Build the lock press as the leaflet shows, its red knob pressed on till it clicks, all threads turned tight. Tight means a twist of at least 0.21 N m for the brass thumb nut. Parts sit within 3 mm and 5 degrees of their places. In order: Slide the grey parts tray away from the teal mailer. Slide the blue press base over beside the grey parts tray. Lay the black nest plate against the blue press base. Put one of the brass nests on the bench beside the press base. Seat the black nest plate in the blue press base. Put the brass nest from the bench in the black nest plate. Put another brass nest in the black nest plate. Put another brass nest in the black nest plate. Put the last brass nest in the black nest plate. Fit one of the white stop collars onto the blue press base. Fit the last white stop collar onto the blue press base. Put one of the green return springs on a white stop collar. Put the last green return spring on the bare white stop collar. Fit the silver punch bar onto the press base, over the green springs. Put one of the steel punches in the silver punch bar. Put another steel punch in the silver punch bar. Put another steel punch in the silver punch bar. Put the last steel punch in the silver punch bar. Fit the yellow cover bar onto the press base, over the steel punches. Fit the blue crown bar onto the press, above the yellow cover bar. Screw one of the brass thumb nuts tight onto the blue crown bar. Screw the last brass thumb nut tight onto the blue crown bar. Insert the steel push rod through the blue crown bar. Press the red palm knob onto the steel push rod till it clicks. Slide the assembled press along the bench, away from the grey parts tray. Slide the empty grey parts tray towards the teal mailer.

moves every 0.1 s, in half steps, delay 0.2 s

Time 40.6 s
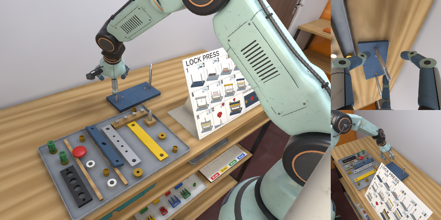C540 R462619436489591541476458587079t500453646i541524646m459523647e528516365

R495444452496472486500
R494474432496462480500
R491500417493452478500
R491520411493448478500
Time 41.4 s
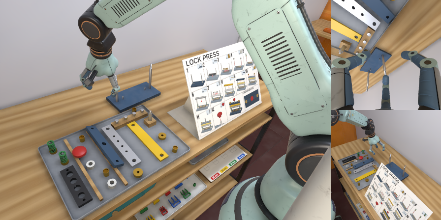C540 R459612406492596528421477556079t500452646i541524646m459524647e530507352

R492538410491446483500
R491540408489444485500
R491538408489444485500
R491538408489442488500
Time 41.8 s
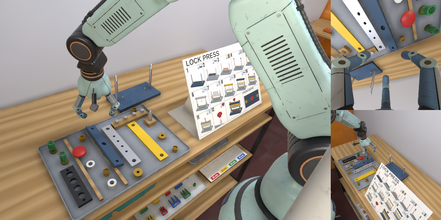C540 R458620388495598521404490525079t500452646i541524646m459524647e528507348

R492538407488442489500
R492538410488444489500
R492538410488444492500
R493538413488446495500
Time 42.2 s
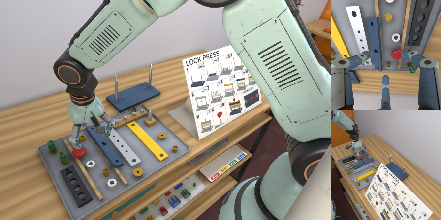C540 R456628367497599511402499482079t500452646i541524646m459524647e523509343

R492534420488450495500
R494526438491460495500
R496518456494472497500
R497508479496486499500
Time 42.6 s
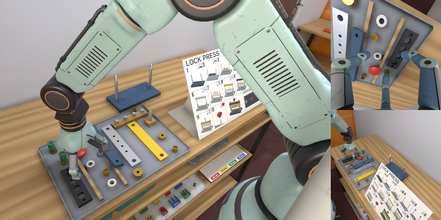C540 R454637347500600502418501443079t500452646i541524646m459524647e517513337

R500502494497496500500
hold
hold
hold
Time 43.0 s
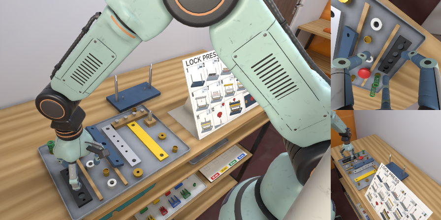C540 R454638345500600501422500438079t500452646i541524646m459524647e516514336

R501514499
R503528497
R503540497
R501544499
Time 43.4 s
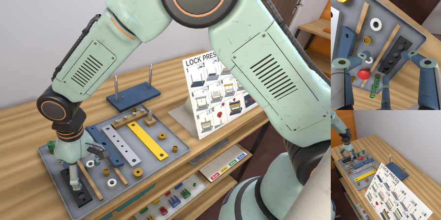C540 R454641344500600500422500438079t500452646i541524646m459524647e515515336

R501538499
R500524500
R500512500
hold
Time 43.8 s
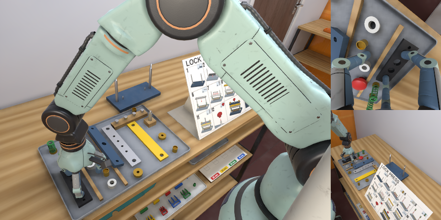C540 R455649344500600500422500438079t500452646i541524646m459524647e511520337

hold
Rt500505500i496497500m504498500
hold
Rt500505500m504498500
Rt500501500
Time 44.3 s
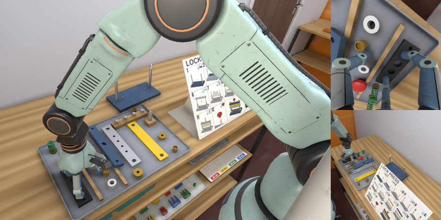C540 R454649344500600500422500438074t500456646i540522646m460523647e511520337

Rt500504499i493497499m507496499
Rt500505499i491496498m509495498
Rt500506499i490495498m511494498
hold
Rt500496501i497501501m503501501
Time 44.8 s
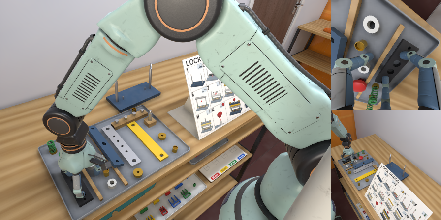C540 R454649344500600500422500438068t500461646i538520646m462520646e511520337

Ri497502501m503503501
hold
Ri495502500m504502500
Rm505501499
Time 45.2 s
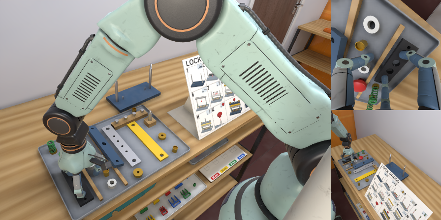C540 R455649344500600500422500438070t500459646i539520647m461520647e511520337

Ri494501500
R500488500m506501499
R500468500i493500499
R502442510500504500500m507499499
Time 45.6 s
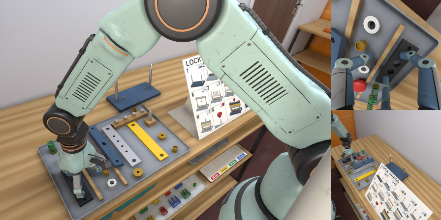C540 R455648344500600500422500438071t500458647i539522647m461522647e512519337

R507420525500510500500i492499499
R514416547500520500500
R521426570500530500500i492499499m508498499
R524442584500536500500i492498499
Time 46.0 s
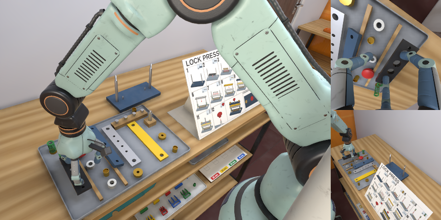C540 R456633350500600501417500444071t500458647i538522647m461523647e520511338

R526454594500538500500i491498499m509497499
R528464595499540499500
R528468601499542499500i490498498m510497498
R526470599501542499500i490497498
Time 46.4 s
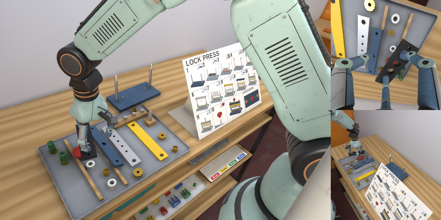C540 R462622369499600500404499470071t500458647i538522647m462522647e528506345

R528470601501542499500
R528470598501542499500m511498498
R528470598500542500500i489498498
R528470598500540500500m511498498
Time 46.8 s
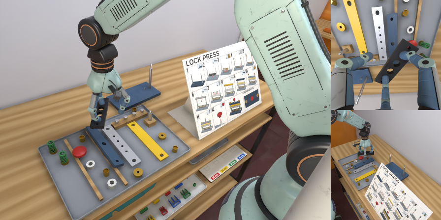C540 R467616389500600500400500498070t500458647i538521647m462521647e531506351

R528470601501542499500i488498498m512498498
R529470599501542499500
R528470598503540500500
R528470601503542500500i487498498m513499498
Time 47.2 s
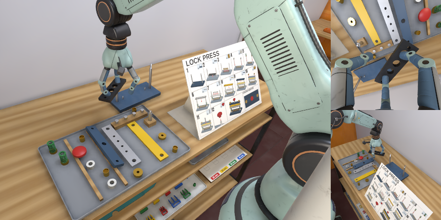C540 R474608413500600499406500533070t500458647i538521647m462521647e535509362

R528474598500542500500
R528486595500540500500
R525504592501538499500i486498498m514498498
R521532578501532499500
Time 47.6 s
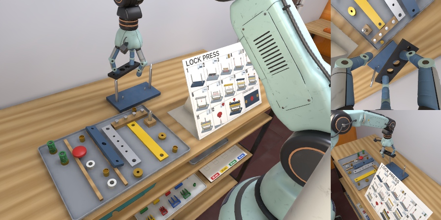C540 R481603434500600499421501561070t500458647i538521647m462521647e537515372

R516560560501526501500
R510584536501516501500i485498497m515498498
R505600518
R500604506503502500500
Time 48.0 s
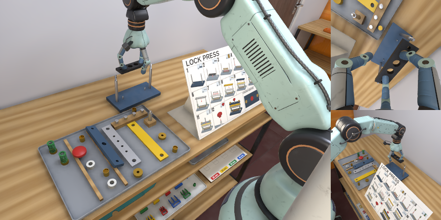C540 R485615448500600499434501575070t500458647i538521647m462521647e536527382

R499600501i485498497m516498497
R499582499i484498497
R500560500500500500500
R501534499m517498497
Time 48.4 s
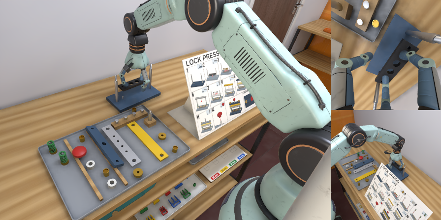C540 R485636449501600500435500576070t500458647i538521647m462521647e533536386

hold
Ri483498497
Rm518498497
hold
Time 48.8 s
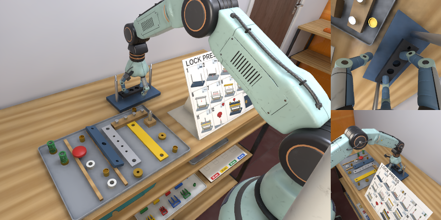C540 R485640449501600500435501576070t500458647i538521647m462521647e532538387

Ri482498497
Rm519497496
R500500500
hold
Ri481498496
Rm519497496
Rm520497496
Ri480498496
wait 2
R500504500m521497496
